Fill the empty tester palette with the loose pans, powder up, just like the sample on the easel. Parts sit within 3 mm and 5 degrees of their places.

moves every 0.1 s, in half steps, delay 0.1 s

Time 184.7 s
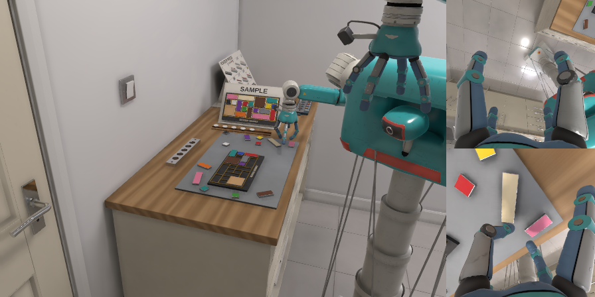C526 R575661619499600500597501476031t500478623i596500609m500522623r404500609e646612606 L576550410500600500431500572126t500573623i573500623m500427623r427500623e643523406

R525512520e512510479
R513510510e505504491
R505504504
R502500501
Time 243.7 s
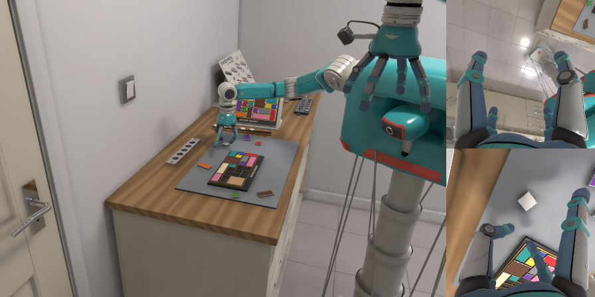C526 R507661609500600500586500449031t500478623i592500612m500522623r408500613e578606620 L576550410500600500431500572126t500573623i573500623m500427623r427500623e643523406

R499508553502510501500i504500496
R501514534
R501512518
R502506507500502500500
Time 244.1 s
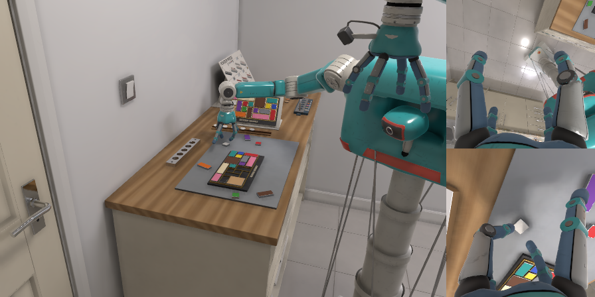C526 R507663619500600501583500444031t500478623i592500612m500522623r408500612e580605621 L576550410500600500431500572126t500573623i573500623m500427623r427500623e643523406

hold
hold
hold
R500510497
R498522496
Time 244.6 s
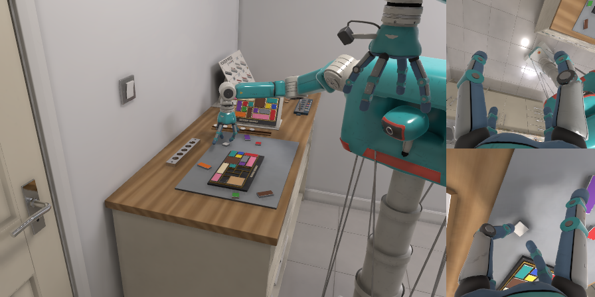C526 R507664619500600500583500444031t500478623i592500612m500522623r408500612e580606620 L576550410500600500431500572126t500573623i573500623m500427623r427500623e643523406

R500522497
R501514498
R500508500
R502504501t500504500m500495500
